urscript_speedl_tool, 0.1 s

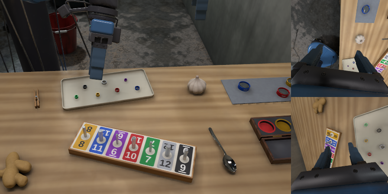R -104 417 520, -12 84 -52, -22 49 84, 50. L 169 349 749, 6 100 -6, -5 -6 -100, 94. Camera 546, 3 69 72, 100 -4 0

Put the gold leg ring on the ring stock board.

speedl(in_tool([-0.030, 0.092, 0.007, 0.55, 0.09, -2.08]), a=5) # right
rq_move(118) # right
speedl(in_tool([0.000, 0.000, 0.000, 0.00, 0.00, 0.00]), a=5) # left
rq_move(0) # left
